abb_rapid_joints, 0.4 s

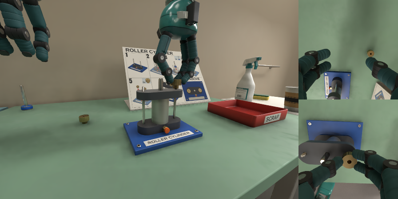R joints 128 53 -85 103 110 -85 137, 459 -54 132, 0 0 -100, 49 -87 0, 15, tips 0 -17 144, 12 14 145, -12 16 146. L joints 137 84 -89 124 -62 90 92, 385 207 181, -1 1 -100, 91 41 0, 57, tips 0 38 145, 12 -37 146, -12 -36 146. Torso joints 408. Base. Head 1 13. Camera 192 3 139, 97 2 -22, 2 -100 0
T_ROB_R: MoveAbsJ [128.3,52.9,-84.8,103.4,109.5,-85.1,137.4], vmax, fine, tool0;
T_ROB_R: g_MoveTo 14.5;
T_ROB_R: Set_thumb [0.0,-16.6,144.3];
T_ROB_R: Set_index [11.5,14.2,145.3];
T_ROB_R: Set_middle [-11.5,15.9,145.8];
T_ROB_L: MoveAbsJ [136.9,84.0,-88.8,124.4,-61.9,89.6,92.2], vmax, fine, tool0;
T_ROB_L: g_MoveTo 57.0;
T_ROB_L: Set_thumb [0.0,37.6,145.2];
T_ROB_L: Set_index [11.5,-36.7,146.3];
T_ROB_L: Set_middle [-11.5,-36.3,146.5];
Set_torso [407.8];
Set_base [0.0,0.0,0.0];
Set_head [1.4,12.8];

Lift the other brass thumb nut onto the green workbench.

T_ROB_R: MoveAbsJ [123.7,52.6,-78.9,103.6,106.6,-88.8,84.8], vmax, fine, tool0;
T_ROB_R: g_MoveTo 0.5;
T_ROB_R: Set_thumb [0.0,1.9,135.8];
T_ROB_R: Set_index [11.5,0.8,140.6];
T_ROB_R: Set_middle [-11.5,2.0,140.3];
T_ROB_L: MoveAbsJ [136.6,83.8,-89.0,124.4,-62.2,89.3,92.1], vmax, fine, tool0;
T_ROB_L: Set_thumb [0.0,37.5,145.0];
T_ROB_L: Set_index [11.5,-37.0,146.3];
T_ROB_L: Set_middle [-11.5,-36.2,146.5];
Set_torso [409.4];
Set_base [0.0,-0.1,0.0];
